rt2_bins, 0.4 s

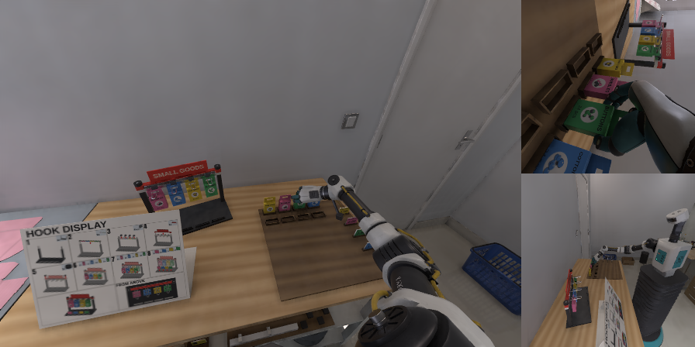R 534 -565 89, 71 -25 -66, 34 94 0, 50, tips 15 15 124, 24 80 125, 6 80 125, -10 40 63, -21 39 57. Base. Head -31 33. Camera 80 -52 672, 71 -43 -56, -51 -86 1

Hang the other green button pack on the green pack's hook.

0 102 159 186 129 157 148 160 127 116 131 128 134 129 128 133 130 128 128 126 128 128 126 128 128 128 128 128
